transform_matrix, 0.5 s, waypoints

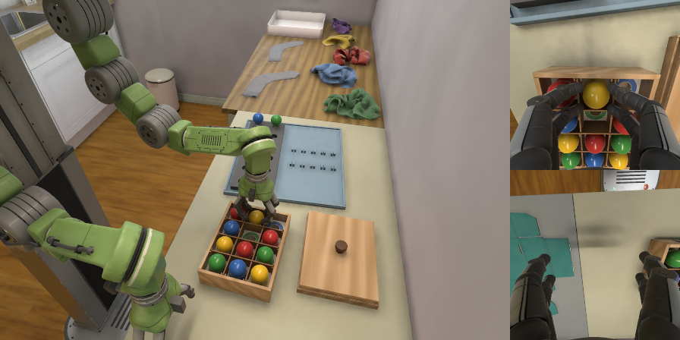R 459 -294 148, 0 0 -100, 0 100 0, 126, tips 18 -74 147, 18 74 147, -18 74 147, -18 -74 147. L 547 77 77, -1 0 -100, 100 -6 -1, 35, tips 19 26 146, 18 -25 145, -18 -25 145, -18 27 146. Base. Camera 679 -495 784, -17 72 -67, 97 23 0
right matrix: -1.000 0.000 -0.001 0.459 0.000 1.000 0.001 -0.294 0.001 0.001 -1.000 0.148; gripper: 0.126; thumb: 0.018 -0.074 0.147; index: 0.018 0.074 0.147; middle: -0.018 0.074 0.147; ring: -0.018 -0.074 0.147
left matrix: 0.059 0.998 -0.005 0.547 0.998 -0.059 -0.001 0.077 -0.001 -0.005 -1.000 0.077; gripper: 0.035; thumb: 0.019 0.026 0.146; index: 0.018 -0.025 0.145; middle: -0.018 -0.025 0.145; ring: -0.018 0.027 0.146
base: 0.000 0.000 0.000

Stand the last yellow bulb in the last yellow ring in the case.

right matrix: -1.000 0.000 -0.002 0.459 0.000 1.000 0.001 -0.293 0.002 0.001 -1.000 0.148
left matrix: 0.060 0.998 -0.007 0.547 0.998 -0.060 0.000 0.077 -0.001 -0.007 -1.000 0.081; gripper: 0.051; thumb: 0.018 0.032 0.147; index: 0.018 -0.033 0.147; middle: -0.018 -0.033 0.146; ring: -0.018 0.034 0.147
